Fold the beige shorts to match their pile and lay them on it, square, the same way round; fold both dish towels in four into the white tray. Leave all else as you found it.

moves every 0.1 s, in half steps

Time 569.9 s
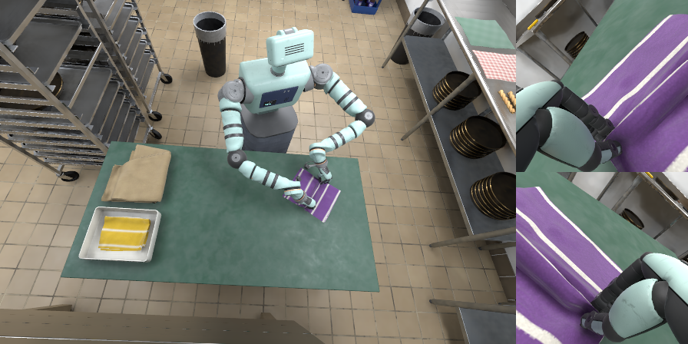C563 R581778345513599507587492452000t513528604i514541605m504541604e489729384 L603778377499599485422508563000t512471604i519459605m504458606e645715439

R498472503 L499474504
R496474502i502487494 L499476504
R496480502 L498478503
R499484502 L499482502
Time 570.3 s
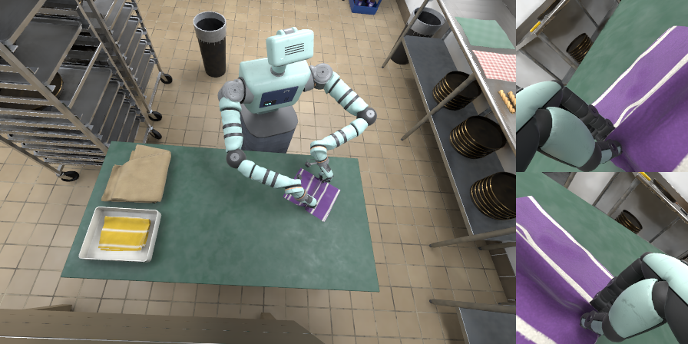C563 R581773345513599507587491452000t514528604i515541605m504541604e488727383 L603773378499599485422509563000t513471604i519459605m505458606e645712440

R499488502
hold
hold
hold
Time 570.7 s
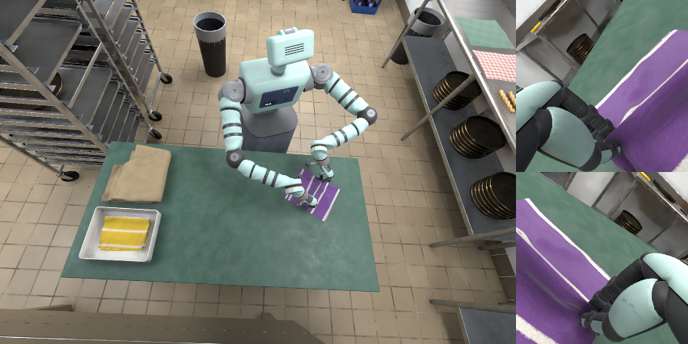C563 R581771345513599507587491452000t514528604i517541605m504541604e488726383 L603772378499599485422509563000t512471604i519459605m505457606e646711440

R499486502498500499500 L499484502498500499500
R499474502 L499472502
R498464503 L498464503500500497500
R498460503498502499500 L498460503
